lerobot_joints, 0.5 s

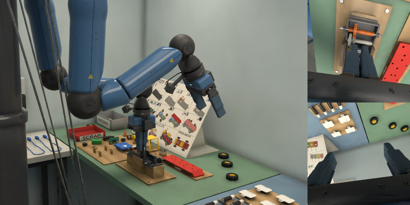R joints 11 -11 134 1 -93 -3, 439 -282 295, 50 -7 -86, 14 99 0, 94. L joints -31 1 89 0 -89 -59, 387 29 84, 0 0 -100, 100 0 0, 8. Torso joints 831. Base. Camera -414 -1189 595, 56 80 -23, 82 -57 2
{"right_j1.pos": 11.3, "right_j2.pos": -11.2, "right_j3.pos": 134.0, "right_j4.pos": 1.4, "right_j5.pos": -92.6, "right_j6.pos": -2.9, "right_grip.pos": 100, "left_j1.pos": -31.2, "left_j2.pos": 0.8, "left_j3.pos": 88.7, "left_j4.pos": 0.2, "left_j5.pos": -89.3, "left_j6.pos": -58.7, "left_grip.pos": 8, "t1.pos": 830.6, "forward.pos": 0.0, "left.pos": 0.0, "turn_left.pos": 0.0}

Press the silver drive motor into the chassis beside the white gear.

{"right_j1.pos": 11.2, "right_j2.pos": -10.9, "right_j3.pos": 133.6, "right_j4.pos": 1.4, "right_j5.pos": -92.6, "right_j6.pos": -2.8, "right_grip.pos": 100, "left_j1.pos": -31.0, "left_j2.pos": 1.3, "left_j3.pos": 85.8, "left_j4.pos": 0.2, "left_j5.pos": -87.1, "left_j6.pos": -58.8, "left_grip.pos": 9, "t1.pos": 830.4, "forward.pos": -0.1, "left.pos": 0.1, "turn_left.pos": 0.0}
